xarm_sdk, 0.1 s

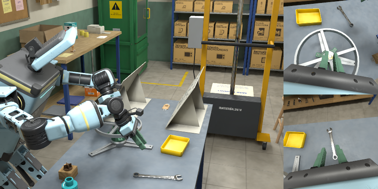R 695 -316 161, 58 0 -82, 0 -100 0, 32. L 542 -41 153, 44 -37 -82, -64 -77 0, 16. Base. Camera 816 -1514 847, -10 93 -36, 99 10 0
right.set_servo_cartesian([694.9, -315.6, 161.4, -179.8, -35.3, 0.1])
right.set_gripper_position(245)
left.set_servo_cartesian([541.8, -40.6, 152.6, 179.8, -34.9, -39.6])
left.set_gripper_position(120)
base.move(0.0, 0.0, 0.0)

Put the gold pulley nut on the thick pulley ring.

right.set_servo_cartesian([695.0, -315.4, 161.4, -179.8, -35.3, 0.1])
left.set_servo_cartesian([541.8, -40.8, 145.3, 179.7, -34.9, -39.6])
left.set_gripper_position(0)
base.move(0.1, 0.1, 0.0)
